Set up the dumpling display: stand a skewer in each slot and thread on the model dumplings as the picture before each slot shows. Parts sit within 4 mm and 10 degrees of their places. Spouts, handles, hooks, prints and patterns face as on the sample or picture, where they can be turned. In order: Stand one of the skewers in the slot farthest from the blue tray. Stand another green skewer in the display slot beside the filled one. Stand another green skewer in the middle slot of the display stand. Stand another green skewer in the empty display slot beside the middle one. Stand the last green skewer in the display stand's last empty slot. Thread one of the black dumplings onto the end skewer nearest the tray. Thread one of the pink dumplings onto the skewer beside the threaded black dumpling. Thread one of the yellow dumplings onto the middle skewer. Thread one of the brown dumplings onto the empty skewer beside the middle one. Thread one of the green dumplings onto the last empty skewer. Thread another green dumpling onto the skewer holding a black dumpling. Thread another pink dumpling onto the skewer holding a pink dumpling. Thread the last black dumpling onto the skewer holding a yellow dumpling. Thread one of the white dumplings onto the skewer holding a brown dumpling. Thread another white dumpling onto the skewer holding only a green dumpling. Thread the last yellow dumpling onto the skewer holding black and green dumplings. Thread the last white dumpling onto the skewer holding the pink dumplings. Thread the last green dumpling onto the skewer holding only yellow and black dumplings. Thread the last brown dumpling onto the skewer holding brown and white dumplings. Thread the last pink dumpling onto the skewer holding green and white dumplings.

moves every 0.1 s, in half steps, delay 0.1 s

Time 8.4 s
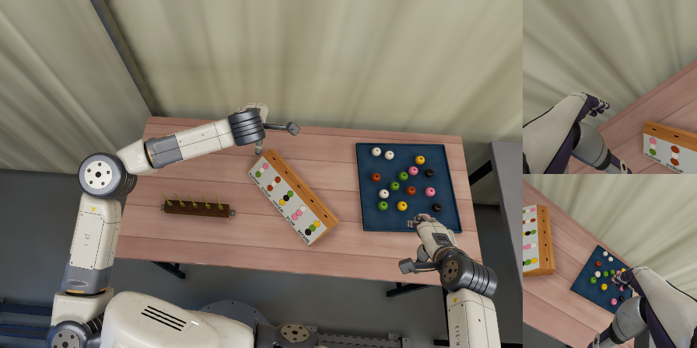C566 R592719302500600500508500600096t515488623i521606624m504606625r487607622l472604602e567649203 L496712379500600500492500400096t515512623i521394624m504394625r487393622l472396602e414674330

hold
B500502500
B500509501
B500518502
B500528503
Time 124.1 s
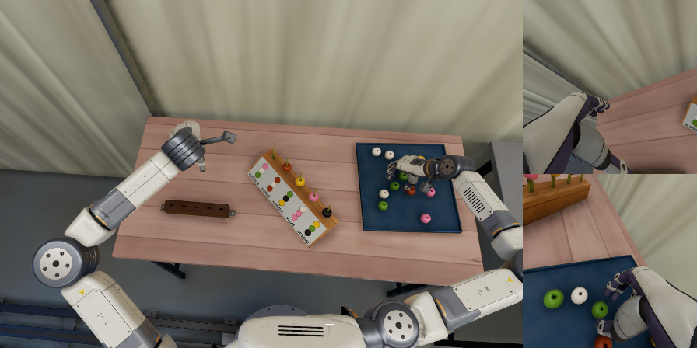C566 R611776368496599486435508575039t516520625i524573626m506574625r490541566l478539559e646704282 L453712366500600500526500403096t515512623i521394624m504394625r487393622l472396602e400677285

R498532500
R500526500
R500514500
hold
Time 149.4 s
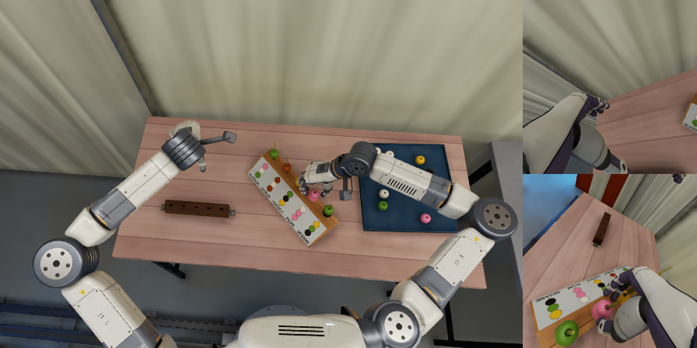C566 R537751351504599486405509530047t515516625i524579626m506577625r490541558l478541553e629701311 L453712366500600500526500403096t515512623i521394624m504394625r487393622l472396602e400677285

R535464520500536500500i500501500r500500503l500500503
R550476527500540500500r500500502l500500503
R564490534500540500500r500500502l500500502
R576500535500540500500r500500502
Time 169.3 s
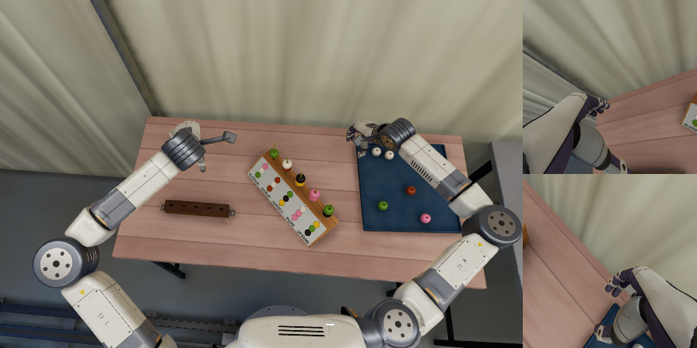C566 R579761394490599489480509598054t515512624i524581625m506581625r490540566l479539560e634705305 L453712366500600500526500403096t515512623i521394624m504394625r487393622l472396602e400677285

R596538510500538500500
R596536510500536500500
R590534510500534498500
R582532508500532498500
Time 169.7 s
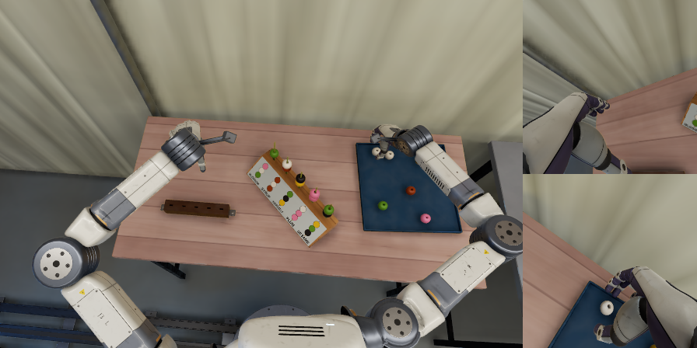C566 R599768397487599492507509599054t515512624i524581625m506581625r490540566l479539560e637707300 L453712366500600500526500403096t515512623i521394624m504394625r487393622l472396602e400677285

R562524506502526500500
R542516505502518500500
R520506501
hold
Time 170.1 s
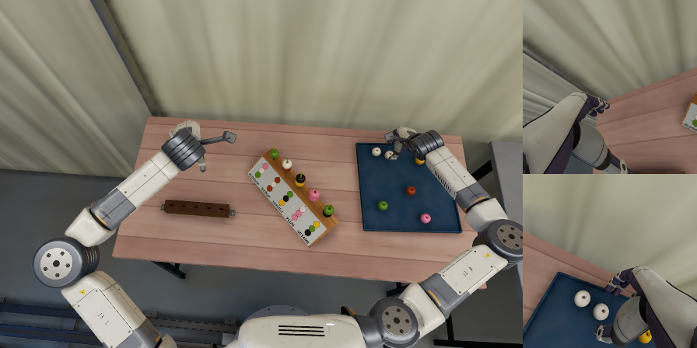C566 R611773398486599495523508597054t515512624i524581625m506581625r490540566l479539560e638707299 L453712366500600500526500403096t515512623i521394624m504394625r487393622l472396602e400677285

R500500500
hold
R500502500t500505500i500495500m500495500
R500512500
R498522500t500505500i500495500m500495500
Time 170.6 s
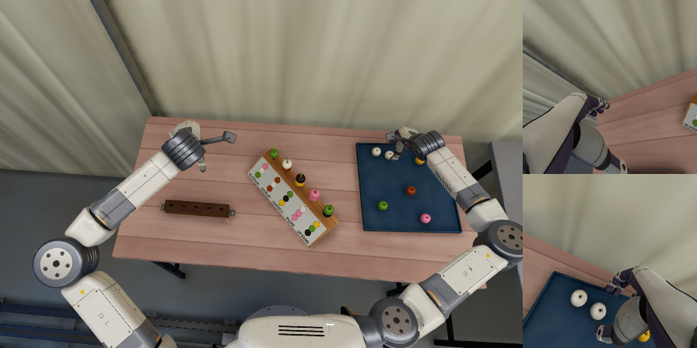C566 R611773398486599495523508597050t515514624i524579625m506579625r490540566l479539560e638707299 L453712366500600500526500403096t515512623i521394624m504394625r487393622l472396602e400677285

R498532500t500504500i500496500m500495500
R498536500t500504500i500496500m500495500e495502508
R498534500t500504500i500496500m500495500
R498526500500502500500t500504500i500496500m500495500
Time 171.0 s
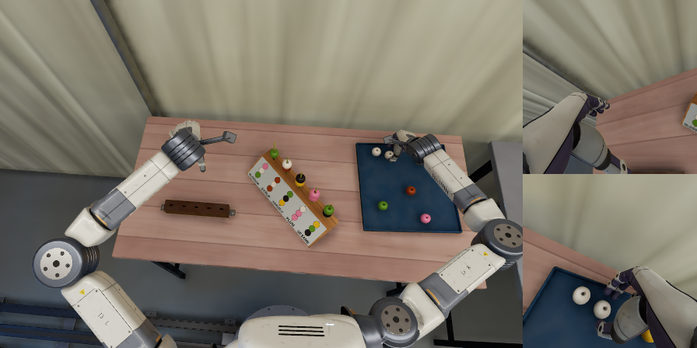C566 R611780398486599495523508597039t515519624i524573625m506573625r490540566l479539560e637708300 L453712366500600500526500403096t515512623i521394624m504394625r487393622l472396602e400677285

Rt500504500i500496500m500495500
R500504500t500504500i500496500m500495500
Rt500504500i500496500m500495500
Rt500504500i500496500m500495500
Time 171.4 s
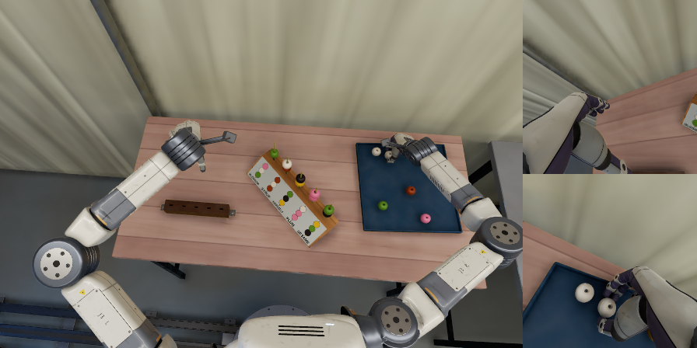C566 R611782398486599495524508597029t515524624i524568625m506567625r490540566l479539560e636709301 L453712366500600500526500403096t515512623i521394624m504394625r487393622l472396602e400677285

R500498500t500499500i500496500m501500500
R500486500500498500500t500499500i500496501
R498472500500494500500i500496501
R484462499500482500500t500505499i499500500m500497499
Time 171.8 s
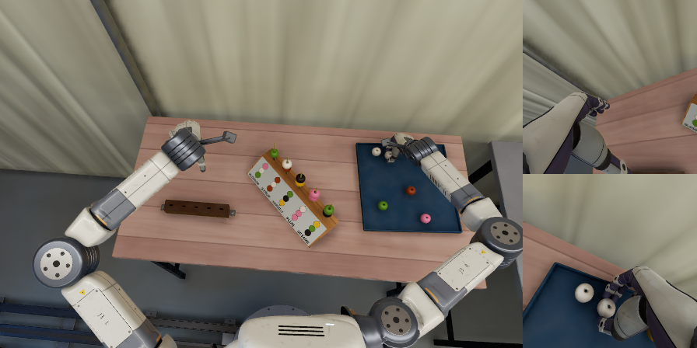C566 R611780398486599495523508597028t515523625i524565626m507566625r490540566l479539560e637708300 L453712366500600500526500403096t515512623i521394624m504394625r487393622l472396602e400677285

R466458496500470500500t501510499i499500499m499496499r500501498l500500498
R446454494500464500500t501507499r500500497
R432452491498462500500t501506499i500498499l501500497
R420452491498462500500t500506499i500496499m500495499r500500497
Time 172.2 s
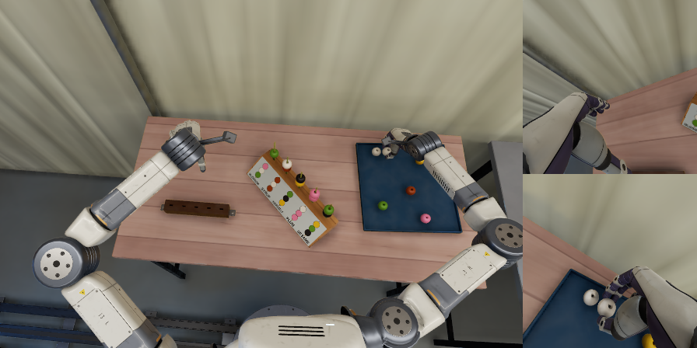C566 R603772397488599492502508600026t515525625i523566626m506565625r490540564l478539558e637707300 L453712366500600500526500403096t515512623i521394624m504394625r487393622l472396602e400677285

R412452492500462500500r500500497l501501498
R408454492500462500500l500500498
R406456492500462500500t500507498r500501498l500500498e480486531
R404456494500462500500
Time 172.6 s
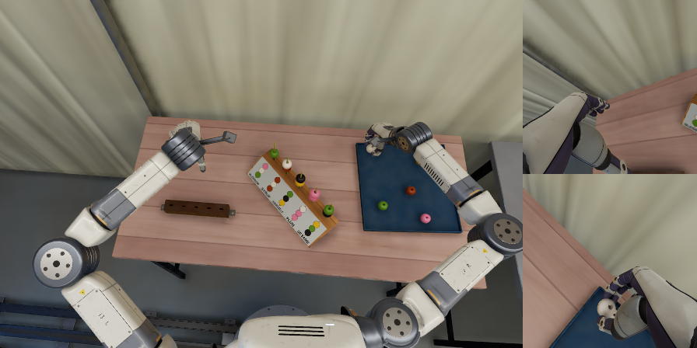C566 R584762395491599489474509596025t515524625i524565625m506565626r490540561l479540555e633705305 L453712366500600500526500403096t515512623i521394624m504394625r487393622l472396602e400677285

R402456493500462500500
R402460493500462502500r499501499l500501499
R402460493500462502500
R402460493500462500500
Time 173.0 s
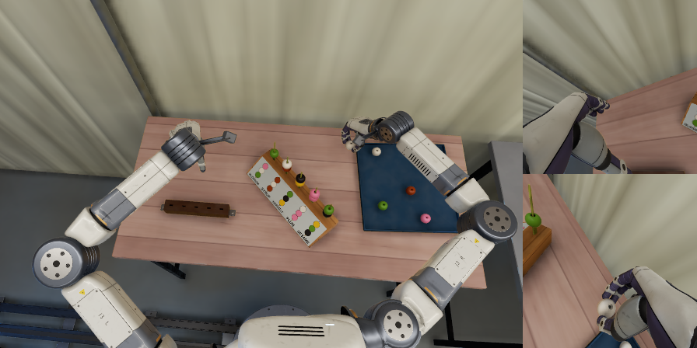C566 R564753393494599487449509585025t515525624i524565625m506565626r490541559l479540554e627704314 L453712366500600500526500403096t515512623i521394624m504394625r487393622l472396602e400677285

R400460495500462500500
R402462495500462500500e445488548
R400462495498462500500e439484548 Le498496498
R400462495500462502500e431484549
